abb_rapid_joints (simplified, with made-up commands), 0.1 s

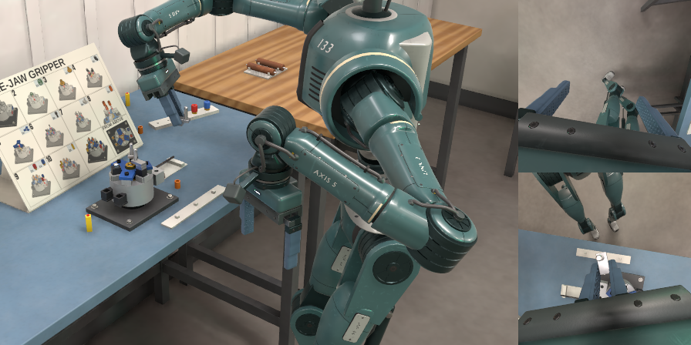R joints 97 23 -96 84 -60 94 -106, 423 -59 240, -40 9 -91, 22 97 0, 15. L joints -44 66 64 135 90 -115 61, 232 420 238, -1 -1 -100, 58 -82 0, 110. Torso joints 483. Base. Camera 273 1456 945, -2 -87 -48, -100 1 3
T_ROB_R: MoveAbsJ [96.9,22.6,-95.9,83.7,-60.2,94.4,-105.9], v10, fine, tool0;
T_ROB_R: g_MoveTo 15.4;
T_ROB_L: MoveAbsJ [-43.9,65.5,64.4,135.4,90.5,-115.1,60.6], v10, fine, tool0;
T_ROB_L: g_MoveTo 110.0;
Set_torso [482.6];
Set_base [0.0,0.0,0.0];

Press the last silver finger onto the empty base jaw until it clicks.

T_ROB_R: MoveAbsJ [96.8,22.5,-96.0,83.5,-60.3,94.4,-105.9], v10, fine, tool0;
T_ROB_R: g_MoveTo 7.4;
T_ROB_L: MoveAbsJ [-43.9,65.7,64.2,135.3,90.5,-115.0,60.7], v10, fine, tool0;
Set_base [1.0,0.0,0.0];
